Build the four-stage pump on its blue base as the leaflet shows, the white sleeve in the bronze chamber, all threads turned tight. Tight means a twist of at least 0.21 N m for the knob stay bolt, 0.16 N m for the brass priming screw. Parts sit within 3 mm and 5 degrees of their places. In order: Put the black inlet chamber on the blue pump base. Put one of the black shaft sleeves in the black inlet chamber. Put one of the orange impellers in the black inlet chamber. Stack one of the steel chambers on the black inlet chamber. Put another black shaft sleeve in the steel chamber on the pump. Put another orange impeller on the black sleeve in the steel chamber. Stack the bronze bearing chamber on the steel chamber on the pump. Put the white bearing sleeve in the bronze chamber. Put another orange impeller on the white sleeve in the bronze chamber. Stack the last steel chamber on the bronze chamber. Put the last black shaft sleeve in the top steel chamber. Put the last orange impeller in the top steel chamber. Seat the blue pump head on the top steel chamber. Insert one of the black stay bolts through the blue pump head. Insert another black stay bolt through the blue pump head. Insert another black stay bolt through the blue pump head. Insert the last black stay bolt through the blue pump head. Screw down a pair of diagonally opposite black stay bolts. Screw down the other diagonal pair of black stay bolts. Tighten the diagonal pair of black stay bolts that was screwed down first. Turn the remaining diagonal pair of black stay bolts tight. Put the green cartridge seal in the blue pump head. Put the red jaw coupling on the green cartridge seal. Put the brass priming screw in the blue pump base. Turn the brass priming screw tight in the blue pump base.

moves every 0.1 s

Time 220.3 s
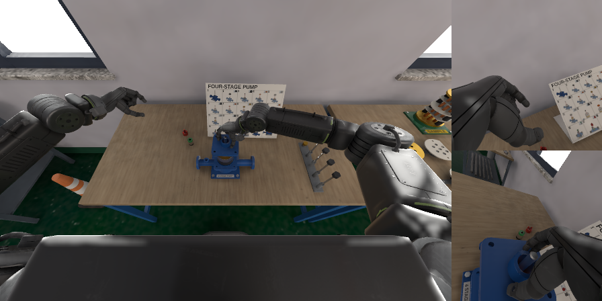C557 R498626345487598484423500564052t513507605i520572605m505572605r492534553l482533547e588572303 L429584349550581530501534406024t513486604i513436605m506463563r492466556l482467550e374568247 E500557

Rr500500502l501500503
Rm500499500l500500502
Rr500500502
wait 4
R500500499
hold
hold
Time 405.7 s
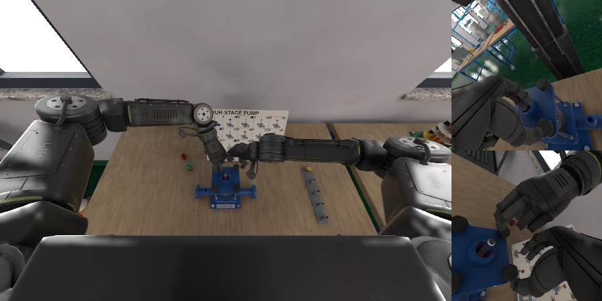C557 R509627320500600500423500564036t512515604i520564605m506564605r492533555l482533550e601573293 L488626317500600501449499586036t512485604i520436605m505437606r492466555l482467550e416558307 E500557

L499490453e485494494
L499503453e487500494
L500511460e493505496
L500512472
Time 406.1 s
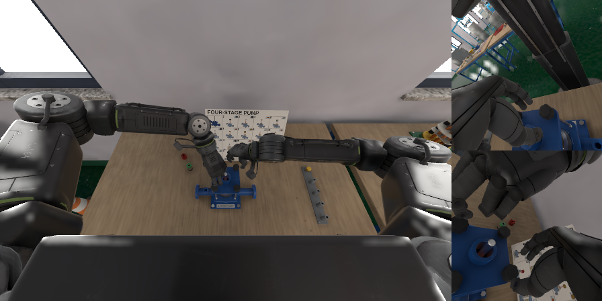C557 R509627320500600500423500564036t512515604i520563605m506564605r492533555l482533550e601573293 L488625303500600501449499586037t512485604i520436605m505436606r492466555l482467550e412556306 E500557

L500508484
hold
hold
hold
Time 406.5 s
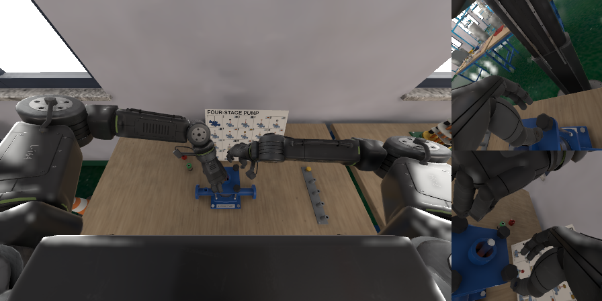C557 R509627320500600500423500564036t512515604i520563605m506564605r492533555l482533550e601573293 L488627299500600500449500586037t512485604i520436605m505436606r492466555l482467550e411557305 E500557

hold
hold
hold
R499500499
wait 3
R500504499501494500500 L500505499500495500500
R500509499501488500500 L501510499500489500500
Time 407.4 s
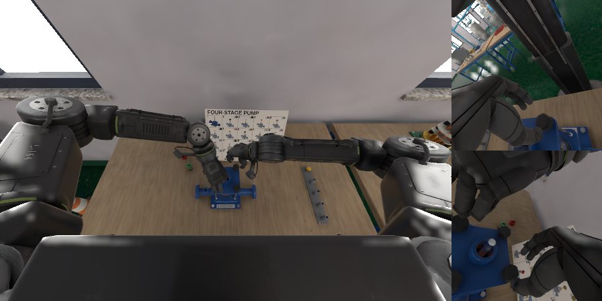C557 R509628320500600500421500561036t512515604i520563605m506564605r492533555l482533550e601573293 L488628299500600500447500584037t512485604i520436605m505436606r492466555l482467550e411557305 E500557

R500514500500482500500 L501516499500482500500
R500517500500479500500 L501518499501479499500
R500517500500477500500 L500518499501477499500
R500517499500477501500 L500517499500477499500e490505493
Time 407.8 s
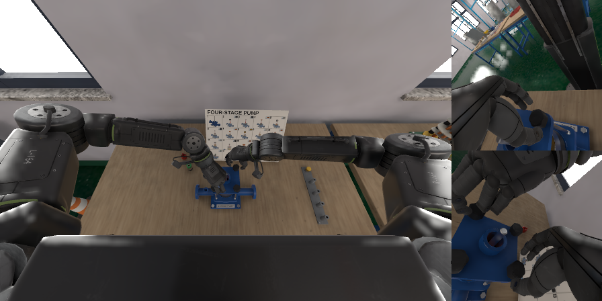C557 R509634321501600500408500540036t512515604i520563605m506564605r492533555l482533550e601571294 L488634300500600500428500569037t512485604i520436605m505436606r492466555l482467550e408560303 E500557

R500514499500480501500 L500515499500480500500
R500511499500480501500 L500511499500480500500t500499500i500501500m500501499
R501507499500470500500t500505500i499498500m500497500 L499507499501468501500t501495500i500502500m500503499
R501504500500456499500t500501500i500499500m500499500 L499504498501454500500t500499500i500501500m500501500e477503483
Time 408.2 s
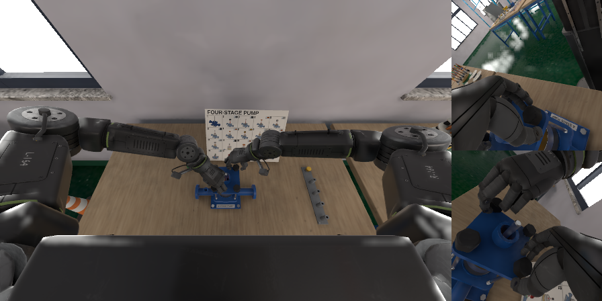C557 R509638320500600500401500512033t513516604i520562605m506563605r492533555l482533550e599568297 L488638300499600500411499545033t513483604i520437605m505438605r492466555l482467550e405561301 E500557

R500500501500444499500t500504500i500498500m500498500 L500501496500441500500t500497500i500501500m500502500e467525468
R498498500500437500500t500499500i500501500m500501500 L500499496500435499500t500501500m500499500e466547456
R497497498499433501500 L500498498501430499500e474559452
R497497498499432502500t500501500i500499500m500498500 L500498501502428499500t500499500i500501500m500501500
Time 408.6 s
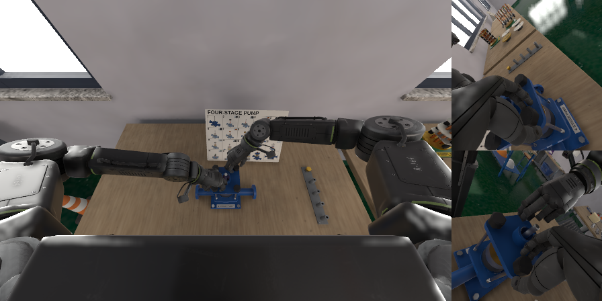C557 R510638321501600501417501445033t512517604i520563605m506563605r492533555l482533550e590567303 L488638299498600498403497474033t513483604i520438605m505437605r492466555l482467550e396572289 E500557

R498498498498432501500t500504500i500496500m500495500e448499525 L500498502503426499500t500496500i500504500m500504500
R499498498499435500500e444489526 L500498502503429499500i500504500
R500498499499467500500t500504500i500495500m500495500 L500498501502462499500t500496500i500504500m500505500
R501498499500509499500t500499500i500498500m500499500e503492501 L500499500502507499500t500497500i500504500m500504500
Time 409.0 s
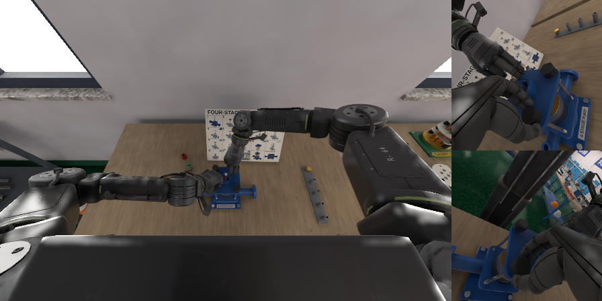C557 R509638321499600500461500408025t513520604i520558605m506557605r492533555l482533550e575566310 L488638299500600499438499421025t513480604i520442605m505442605r492466555l482467550e398589279 E500557

R502499499500544499500t500507499i500498500m500497499r500500499 L500500499501544500500t501491498i499504499m500504499r500500499l500500499
R502500498500561499500t502518495i499493498m499493497r500500498l500500498e544493483 L501500498501562500500t502477492i499510497m499510496r500500498l500500498e487448525
R502500498500567500500t503529489i498488496m499488494r500500497l501500498 L500499499500567500500t503469487i498515495m499515493l501500498
R502500498500569501500t504526490i498488496m499489495e538480484 L500498500500568499500t503473489i498514496m499514494r500500497l501500498
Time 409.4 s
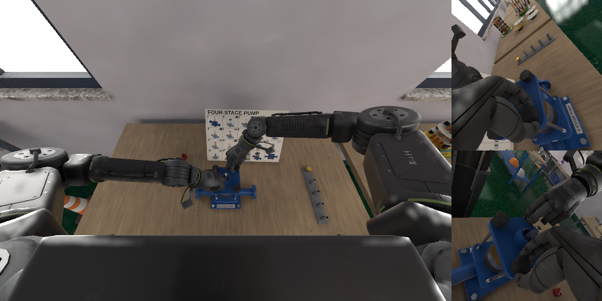C557 R509638321502600501413502451019t511523604i520557605m505554604r492533553l482533548e586563306 L488639298498600500403499478020t512476604i520444605m504443604r492466554l482467548e395576285 E500557

R501499497500564501500t505524491i498487496m500489496r500500498l501501498 L500497501500562499500m500514494l501499498
R501498495500557502500t505522492r500500498e520484490 L500497502500556499500t503476491i499512497m500513495r500500498e526463535
R499498494500552502500t504520493m500490497r500500498l500500498e522514482 L501498502500552499500t502479492i499511497m501511496r500500498l500500498
R498499494500555502500t504518494i499490497m500492497r500500498l500500498e524543472 L501498501499556500500t500482494i499509497m501510497r500500498l500500498
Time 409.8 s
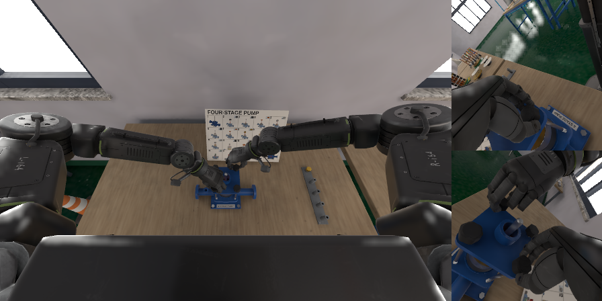C557 R509638321502600500401502515019t509523603i520556605m504555605r492533551l482533546e595558302 L488638299499600501409499541020t514476604i520443605m505443605r492466551l482467546e402562298 E500557

R498499495500561501500t506516496i499491498m500493498r500500498e518557469 L502498500499562500500t499485495i498509497m501508497r500500498
R499498497501567501500t509514497i499494499m501494498r500500498l500500498e505559473 L501497499499567499500t498487497i499508498m500507498r500500498l500500498
R499498498502567502500t507512497i499495499r500501498 L501497499499565499500t497489497r500499498
R499498498503549502500t506510498i499495499m500495498l500501498 L501497499499547499500l500499498
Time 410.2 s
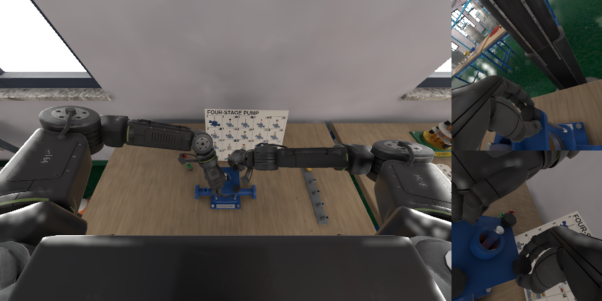C557 R509638321501600499436502577020t508524604i520557605m505556605r492534549l482533544e598576293 L488638299500600501459499591021t514477604i520443605m505443605r492466549l482467544e413564305 E500557

R498498497502528502500t504508498i499495499m500495499 L501498499499526500500
Rt504507499m500496499r500501499 Lt497489497i499507499r500499499
R497498498501503500500l500501499 L501498499500503500500t497490497i499506498l500499499
Lm500506497
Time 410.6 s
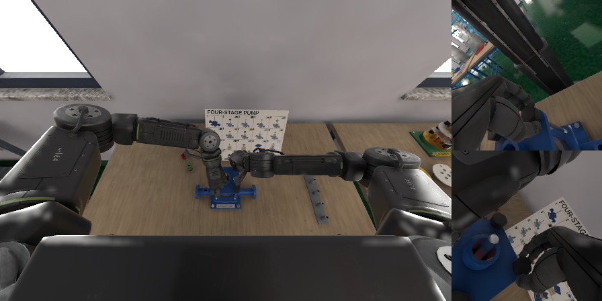C557 R509638321500600500448500586021t508523604i520557605m505556605r492535548l482535543e596582292 L488638299500600500472500596021t514477604i521443605m505443605r492465548l482465543e419565307 E500557

Rt504507498i500496499r499501499 Lt497491497m500506498r499499499
hold
R499499498500489500500t502504499i500498499m500498499 L500498499500489500500t498495499i499503499m500503499
R499499497500467500500t500500501i499500500m499500500r501499501e510475506 L500498499500468500500t501500500i500500501m500501500r501501501e477497490
R498500497499447500500t500499500i499501500m500501500 L500498499500448500500t500501500i500499500m500499500
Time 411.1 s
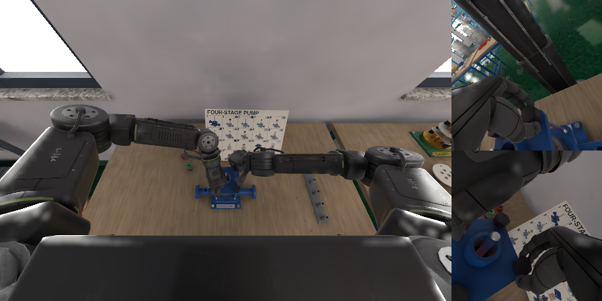C557 R509638321501600500438500579022t508522604i520557605m505557605r491535547l482535542e597579292 L488638299499600500461499592023t513478604i521442605m505442605r491464547l482465542e416564306 E500557

R499499497499436500500t500498500i500501500m500502500 L500498498500437499500t501501500i500498500m500498500
R500498499500437501500t500498500i500502500m501501500 L499499498500436499500t501502500m500497500e460490479
R501497502500442502500t500497500i500503500m500501499 L499499498500440499500t501502500i500497500m500497500
R501497505501448502500t502495500i500504500m501503499r499500502l500499501 L500498498500445499500t500504500i500497500m500497500e471502479
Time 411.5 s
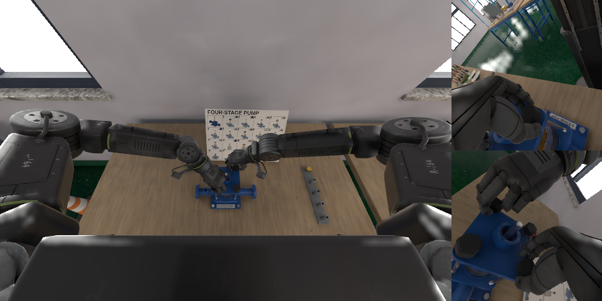C557 R509638319501600499402502518027t508520604i520559605m505560606r492534548l482535542e597562300 L488638300498600501410498544027t514480604i521440605m505440605r492465548l482465542e404562300 E500557

R501497505500447501500t503496500r499499503l500498504 L501498496500445499500t500503500
R499497501500442501500t504497500r500499503l500499503 L501498496500442498500t499503500r500500502l500501501
R498497498499436501500r500500505l501499505 L501499497501437499500r499499504l500502504
R498498497499433502500t502502500i500499500r500500505l501499505 L500499500502433499500t499499500i499501500m500501500r499501507l501502507
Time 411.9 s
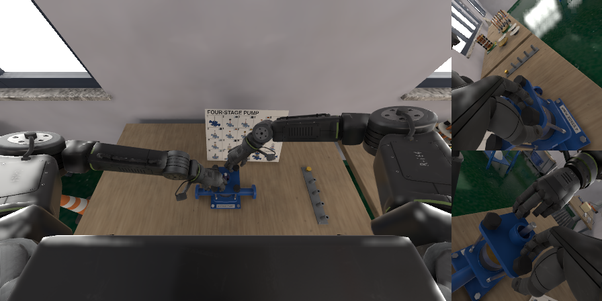C557 R509638321501600501410501456034t512516604i520562605m505563605r492534551l482533546e589562305 L488638299498600499402498482033t513483604i521438605m505438605r492465550l482466544e395571289 E500557

R498499498498431501500t501505500i500495500m500496500e449510521 L500499501502431499500t499495500i499505500m500505500
R499499498499432500500l500500502e445500522 L500498502502431499500r500501504
R499499499499462499500t500504500i500495500m500496500 L500498501502461499500i500505500m500505500l500500502
R500499499500505499500t500499500i500496500m500496500 L500499500502503499500t500499500i500501500m500501500
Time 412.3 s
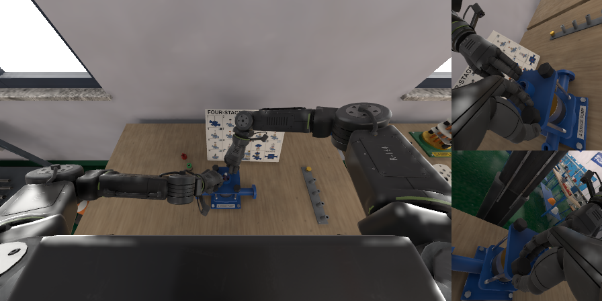C557 R509638321499600500462500408026t513520604i520558605m505559605r492534555l482533550e575564311 L488638299500600499438499422025t512479604i520442605m505442606r492466555l482467550e398588281 E500557

R501499498500542499500t500504500i500498500m500499500e531497489 L500500499501541500500t501489497i499504499m500505498r500500499l500500499
R502499498500561500500t502519495i499492498m499493498r500500498l500500498 L501500498501561500500t503477493i499510497m500510496r500500497l500500498
R503499498500567500500t504532488i498486495m499487495e545489481 L501499499500567500500t503474490i498513496m500513495
R502500499500568500500t505531487i498485495m499488495r500500497l501500498 L500498499500568499500t503476491l501500498
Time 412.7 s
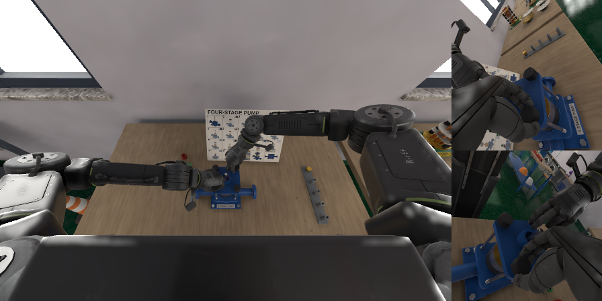C557 R509638321501600501419501442020t511523604i520556605m505555604r492534554l482533549e586563306 L488638299498600500406499467021t512477604i520444605m505443605r492466553l482467548e395576286 E500557

R501499498500564501500t506528489i498484495m500489496l501501498e525471491 L500497501500562499500m499513495r500500498l501500498
R501498496500556502500t505523492i498486496m500491497r500500498e518477493 L500497502500554499500t504478492i499511497r500500498
R499498494500549502500t505519494i497488497m500493498r500500498l500500498e519503487 L501498502500548499500t503480493i499510497m500511496r500500498l500500498
R498499493500550502500t505515496i497489497m500494498r500500498l500500498e524539474 L501498501500551500500t501483495i499509498m501509497r500500498l500500498
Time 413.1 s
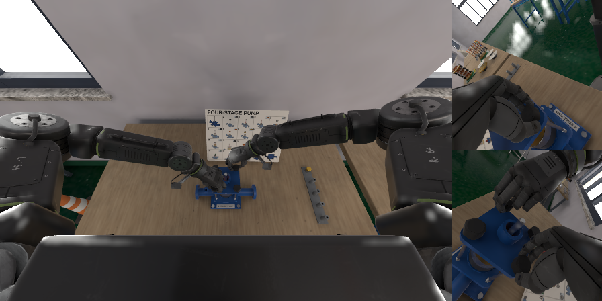C557 R510638321501600500400501505019t510524604i521557605m504555604r492534552l483534547e594556303 L488638299499600501405499532020t514476604i520443605m504444605r492466551l483467546e402561298 E500557

R498499495500558501500t506510498i498492498m501496499r500500498 L501498500499558500500t499485496i499508498m501508498r500500498
R499499497501565501500t509508498i499495498m501498499r500500498l500500498 L501498499499565500500t498487496i499508498m500507497r500500498l500500498
R499499498502568501500t505506499i500496499m501498499 L501498498499567499500t497489497i499507498m500507498
R499498498502540501500t502503500i500498500m500498500 L501498498499538499500t499495499i500504499m500503499l500499500e528504513
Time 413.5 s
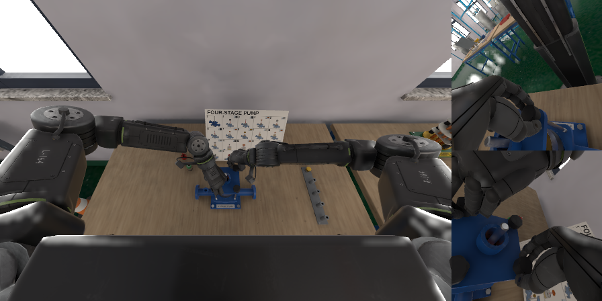C557 R509638320501600498425502567021t511522604i520556605m505557605r492534549l482533544e598575293 L488638299500600501447499585021t515476604i520442605m505443605r492466549l482467544e413564305 E500557

R499499499502497501500t496500500i500499500m499498500r500500501l500500501e502498500 L500498498500495500500t501500500i500499500m501500500r500500501l500500501
R500500499501459500500t497499500i499501500m499499500 L500498499500458501500t501500500i500498500m500499500
R500500498500439500500t498499499i499502500m499500499 L499499499500439501500t500500499i500497500m500498500
R500498499500438501500t499498499i500502500m500501499 L499499498500438500500t500501499i500497500m499498499e463489481
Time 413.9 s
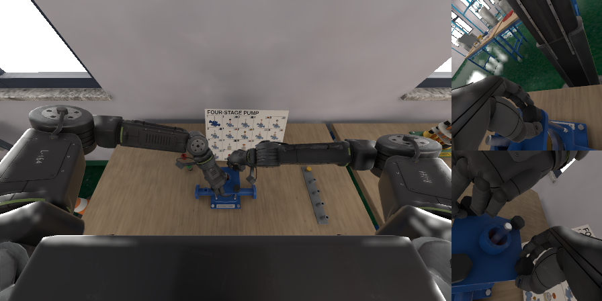C557 R509639320502600499412502548024t507521604i520557605m504559606r492533550l482533545e598570296 L488638300499600501429499571025t515479604i520440605m506442606r492466550l482467545e409562303 E500557

R501497502500444502500t500496500i500504500m500502499 L499499497500442499500t501503500i500496500m500496500e470493482
R501496504501449502500t502495501i500505500m501505500r500500502l500500501e481477519 L500498496500447498500t499505500m500496500r500500502l500500501e471510476
R501497504501446501500t504496501m501505500r500500503l500500502 L501499496499445499500i500499500r500501502l501501502e468534465
R499498501500440501500t504498500m501502500r500500503l500500503 L501499497500440499500t498503500r500500502l500500504
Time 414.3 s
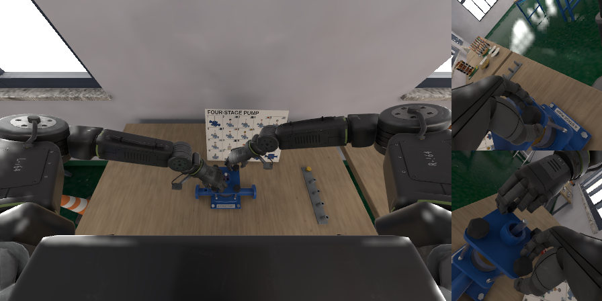C557 R510638321502600501401502487033t509516605i520562606m504563605r492533552l482533546e593559303 L488638299499600500401499514033t515482604i520437605m505438605r492467551l482467546e399564295 E500557

R498498498499434501500t503499500r500501503 L500499498501434500500r500500502
R498498498498432501500t502504500i500497500m501498500r500500503l500499503e456516519 L500499501502431499500t498498500i500502500m500503500r500499504l500500503
R498498498498431501500t501506500i500494500m500496500e448506522 L500498502503429499500t499496500i500505500m500505500l500500502
R498498498499436500500m500496500 L500498502503433499500m500505500
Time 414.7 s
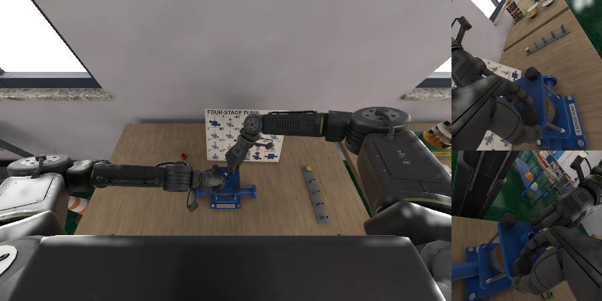C557 R509638321500600501437500422030t512519605i520560606m505562605r492534555l482533550e581565308 L488638299498600498418498443030t513482604i520439605m505440605r492466555l482467550e395583283 E500557

R499499499499470500500t501505500i500495500m500496500e472497511 L500498501502468499500t500496500i500505500m500505500
R501500498500513499500t500499500m500496500 L500499500502511499500t500497500i500504500m500501500
R502500498500547499500t500504499i500497499m500499500 L500499499501546500500t500499500i500501500m500501499
R502500498500563499500t501517495i499491497m500494498r500500498l501501499e545493482 L500499499501562500500t501490498i499505499m500506498r500500499l500500499e487447526
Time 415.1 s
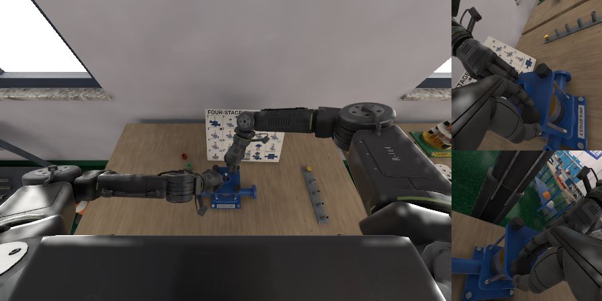C557 R509638321500600500443500418025t512519605i520556606m505557605r492533556l482532550e579564309 L489638299499600499423499436024t513479604i520443606m505442606r492466556l482467550e396585281 E500557

R502499499500567500500t503528490i498487496m500490496l501500498 L500499500500567499500t502479493i498511497m499513495r500500497l500500498
R501499499500568500500t505527490r500500497 L499498501500567499500t502473490i498514496m499516494l501500498
R501499498501562501500t505524491i498487496l501500498e523471492 L499497503500560499500t501477491i499510496m499513494l501500498
R500498497500555502500t505521493r500500498l501500498e517479493 L499497504500553499500t500478492i499509497m500513495r499500498l501499498e525465533
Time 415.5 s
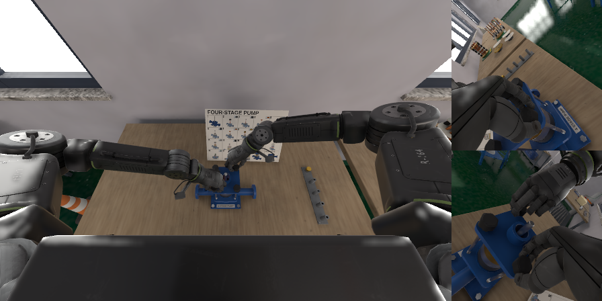C557 R509638321502600501402502480020t511523604i520556605m506556604r492533553l483533548e591558305 L488639299499600500400499507019t515477604i520446605m504444605r492466553l483467548e398566294 E500557

R499498495500549503500t504519495i498488497m499493498r500500498e520509485 L500497504500549499500t499481494i499508498m500511496r499500498e525485523
R498499495500552502500t504516495i498490497m499494498r500500498l500500498e525544472 L501497502499553499500t497485495i499507498m501510497r500500498l500500498e528500520
R498499496500559501500t506514497i498492498m500495499r500500498l500500498 L502497502499560500500t495489497i499507498m501509497r500500498l500500498
R499498499502566501500t509511497i499494498m500497499r500500498 L502497501500565500500t493492498i499506499m500508498r500500498
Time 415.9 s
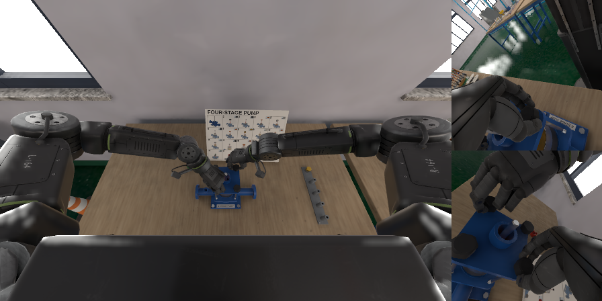C557 R509638320502600499407502537020t507523604i520555605m505557605r492533551l483533546e598566298 L488638299499600500422499562020t517476604i521444605m506443606r492466551l482467546e406563301 E500557

R500498500503568501500t510510498i499495499r500500498l500500498 L502497500500566499500t493494498i498505499m500507498r500500498l500500498e548506523
R500498500503551502500t509508498i500495499m500497499 L502498500499549499500t493495498i498504499m500506498r500499498
R500498499502530502500t506509498m500495498r499501498l500501499 L502498500499528500500t494496499i499503499l500499499
R499498499t504510497i499493498 Lt495496499m500505498
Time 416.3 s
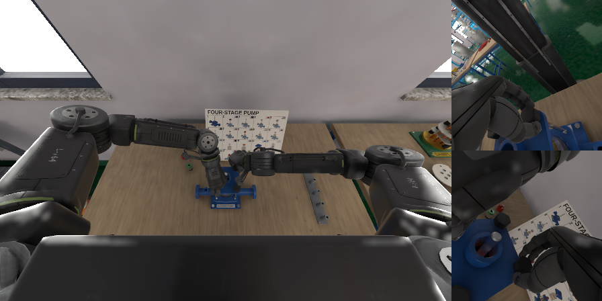C557 R509638321500600499446501584022t514522604i520556606m505557605r492533549l482533544e597581292 L488638299501600500470500595022t513478604i520444606m506443606r492465548l482466544e418565307 E500557

Rt501511497i498492498m500494498 Lt497493499i499504499m499506498r500499500
Rt499508498i499494498m500496498r500501499l500501499 Lt500492498i499505498r500499499l500499499
Rt500509498i499493498m500495498
Rr500501499 Lm500506498
Rt500511497r500501500l500501500 Lt501492498i499506499m500507498
R501498499 Lt501490497i499508498m500508497
Rr500501500 Lt502489497m500509497
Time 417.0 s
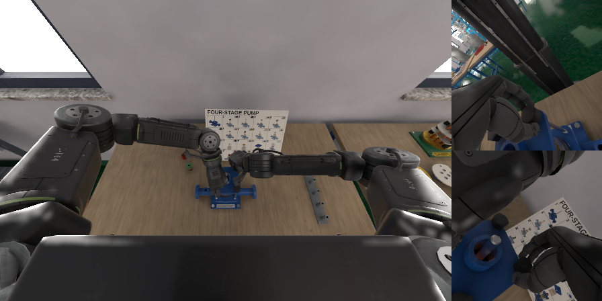C557 R509638321500600500448500586021t514523604i520555605m505557605r492535547l482535543e596582292 L488638300500600500472500596021t511477604i521444605m505443606r492464547l482465543e419565307 E500557

Lm500508497
hold
Rt499510497
Rt499512497i499493498m500494498 Lt502490497i498507498
R500498499t499514497i499492498m500493498
R500498499500490500500t499508498i499496499m500496499 L500499499500491500500t501495499i499504499m500504499
R500499499500469499500t500501500i500499500m500499500e510476505 L500499499500470500500t500499500i500501500m500501500e478498491
R500499499500449499500t500499500i500501500m500501500 L500499499500450500500t500501500i501499500m500499500
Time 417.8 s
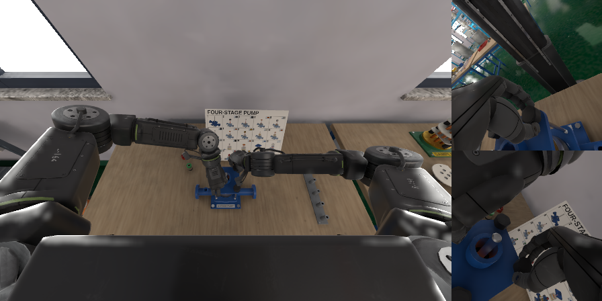C557 R509638321500600500439500579022t514522604i520556605m505557605r492536547l482535543e597579293 L488638300500600500463500593023t512478604i521443605m506443606r492464547l482465543e417565306 E500557

R500499498500437500500t500498500i500502500m500502500 L500499499500437500500t500501500i500498500m500498500
R501499499499436501500t500498500i500503500m500502500 L499499499500436500500t500502500i500498500m500498500e458492478
R501497501500442502500t500497500i500503500m500502500 L499499498500440499500t500503500i500498500m500497500
R502497504500448501500t500496500i500504500m500503500 L499498497500446499500t500504500i500496500m500495500r500501502l500500501e472500480
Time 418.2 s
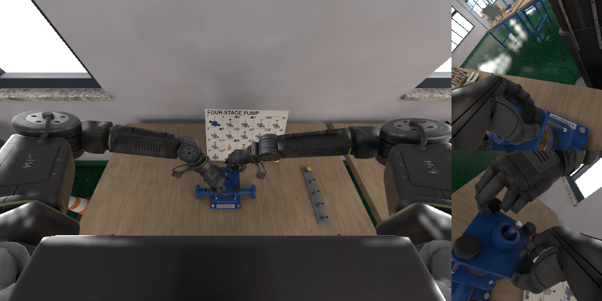C557 R509639320501600499402501520027t514520605i520559605m505560605r492536547l482535543e597562300 L488639300498600501411498546027t511480604i521440605m506440606r492464547l482465543e404562300 E500557

R501497505501448501500i500504500r500499501l500499501 L500498496500447499500t501504500i499496499m500496499r500501503l500500503e472518473
R499498502500443501500t499498500m500501500r500499504l500500502 L501499496500444499500i499498500m499498499l500501503
R498498498499438502500t499499500r500499503l500498504 L501499497501438499500r500501505l501502505
R498497497498434502500t499499500m501500500r500499506l500499502 L501499499501433499500
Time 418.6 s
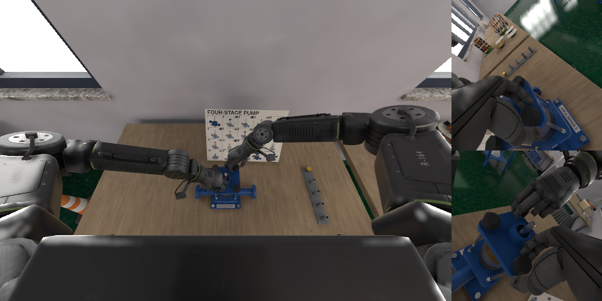C557 R510638321501600501409502458033t514517605i520562606m505562605r492535550l482535545e590562305 L488638299498600499401498485034t512484604i520437605m505437605r492466551l482466546e395571290 E500557

R498498498498432501500t499505500i500494500m501495500r500499505l501498505e452512520 L500498501502431499500t500495500i500505500m500505500r500501505l501501504
R499499499499432500500e445503522 L500498502502430499500i500505500
R499499499i500494500m500495500r500500502 Li500506500l500500501
R500499499499497499500i499498499m500499499 L501499500502495499500t500497500i500504500m500504500
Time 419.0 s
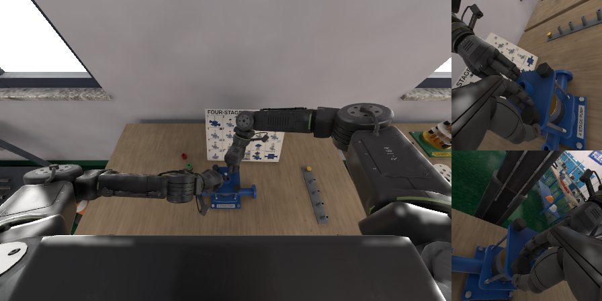C557 R509638321499600500460500408025t513520605i520558606m506558605r492534555l482533550e575565311 L488638299500600498437498423025t512480604i520442605m505441605r492467556l482467550e398588280 E500557

R501499499500536499500t501513496i499494498m500495498r500500499l500501499e526495491 L501500499502535500500t500501500i500501500m500501500
R502500498500558499500t502523492i498489496m499491496r500500497l500500498 L500500499501558500500t501488497i499506498m500506498r500499498l500500499
R502500498500566500500t503525491i499488497m499490497 L500499499500566500500t503477492i498512496m500510496r500500497l500500498e495442533
R502499498500568500500i498487497m499491497l501500498 L500498499500568499500t503471489i498515495m499514494
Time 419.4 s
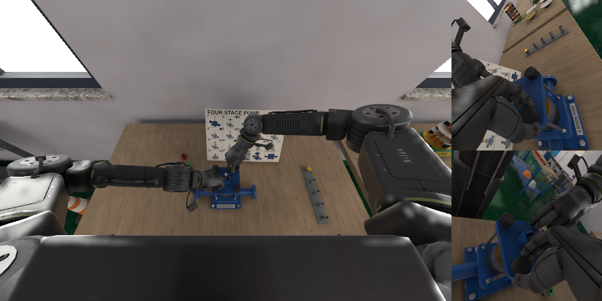C557 R509638321501600500421501438020t510523604i520556605m505555604r492534553l482533548e585563307 L488639299498600500407498463021t513478604i520444605m505443605r492466554l482467549e394578285 E500557

R501499498500565501500t506523492r500500498l501500498e527473490 L499497501500563499500t503474490i498513496r500500498l501500498
R501499497500558501500t506520493i498488496m500492497r500500498e516473495 L500497502500555499500i498513496m500514494r500500498l501500498
R500499495500550502500t505517495i499490497m500494498r500500498l500500498e516493491 L500497503500548499500t502477492i498511497m501513495r500500498
R499499494500548502500t503513497i499492498m501496499r500500498l500500498e523529478 L501497502500549499500t500482494i499509497m501510496r500500498l500500498
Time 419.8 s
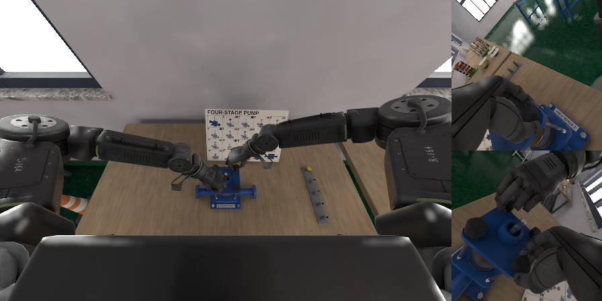C557 R510638321502600500400502502020t511523604i520557605m504555604r492534551l483533546e593555304 L488639299499600501404499528020t514476604i520444605m505443605r492467552l483467547e401562298 E500557

R498499494500554502500t504512497i499493498m501497499r500500498e525555468 L501497501500556499500t499486496i499508498m500508498r500500498l500500498
R499499496501563501500t506511497r500500498l500501498e515564468 L502497500499563499500t497489497i499508498m499507498r500500498
R500499498502569501500t509510498i499495499r500501498e500561475 L502497499499567500500t497491498i498507499r500500498l500500498
R499498499502551502500t505505499i499497499m500497499r500500499 L501497499499549500500t498495499i499504499m500504499r500500499l500500499
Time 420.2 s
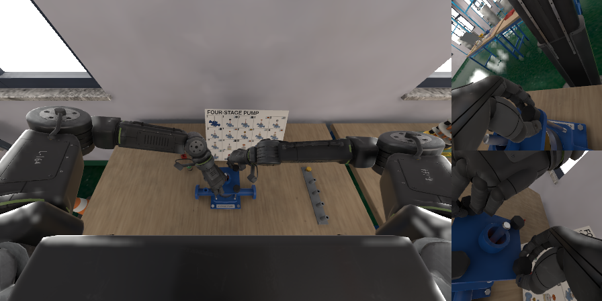C557 R509638320502600499422502562021t510523604i520556605m505557605r492534549l482534544e598573294 L488638299500600501442499582021t515477604i521443606m505443605r492467549l482467545e412563304 E500557

R499499499502510502500t498500500i500499500m500499500r500500501l500499501 L501498499500508500500t500499500i500501500m501500500r500500501l500500501
R499500498501469501500t496499500i500500499l500499501 L501498499500469500500t501500500i501499500m501499500
R499500497500443500500t497499500i500501500m500501500 L500499499500444500500t501500500i500498500m500498500e462495481
R499499498500437501500t498498500i500502500m500501500 L499499499500438499500t501501499i500498499m500497499
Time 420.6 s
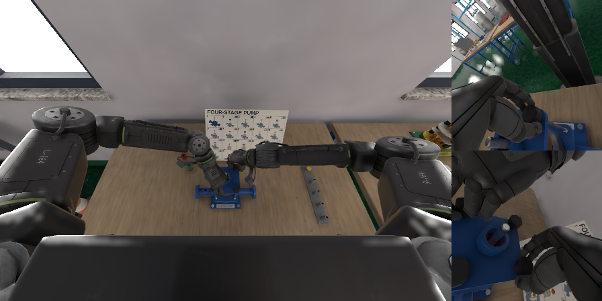C557 R509638320501600499415501553024t508521604i520557605m505559605r492534549l482533544e599572295 L488638300499600501433499574025t515479605i521441606m506442606r492467550l482467546e410563303 E500557

R501497501500442501500t499497499i500503500m500501499 L499499498500441499500t501502499i500497499m500496499
R502496505501448501500t501495500i500504500m500504499r500500502l500500501 L500499497500446499500t499505500i500496500m500496500r500500501l500500501e469504478
R501497505501448501500t503496500r500499502l500500503 L501499496499446499500i499497500r500500502l500500502e469527468
R499498502500442501500t504497501m500503501r499501504l500499503 L501499496500442499500t498503500l500500503e470546458
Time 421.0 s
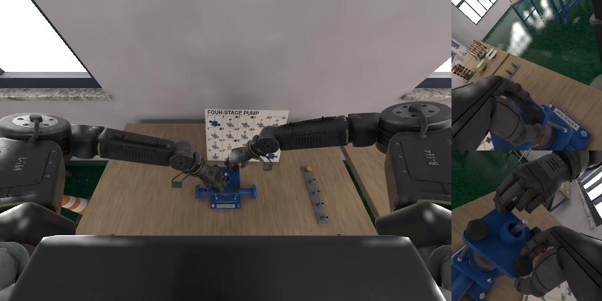C557 R510638321502600501400502492032t509517604i520561605m505562604r492533551l482533546e593558303 L488638299499600500402499518032t515482604i521437605m506437605r492467551l482467546e400564296 E500557

R498498498499435502500m500500501r499501503l501499502 L500499497501436499500t498502500i499500500l500500503e477555454
R498497498498432502500t503501500m500501500r500500503l500500503 L499499500502432499500t498499500m500501500r499499504l500500503
R498498498498431501500t502506500i500496500m500495500r500500503 L500499501502430499500t499496500i500505500m500505500
R498498499499432500500r500500502e445504521 L500499502502430499500e518556475
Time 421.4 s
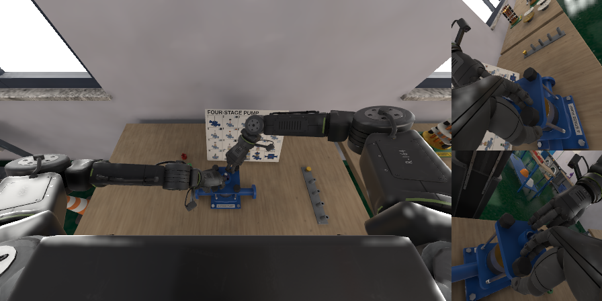C557 R509638321500600500433500426032t512517604i520561605m505563605r492533555l482532549e582565308 L488639299499600499415498448032t512482604i520438605m505438605r492466555l482467550e395582282 E500557

R499499499500459500500 L500498501502457499500t500496500i500505500m500505500
R500499499500501499500t500499500i500496500m500495500 L500498500502500499500t500497500i500504500m500504500
R502500499500539499500t500505499i500499500m500498499e528497490 L500500499501538500500t500497500
R503500498500559499500t501519494i499493498m500493497r500500498l501501498 L501500498501559501500t501493499i499504499m500504499r500500499l500500499
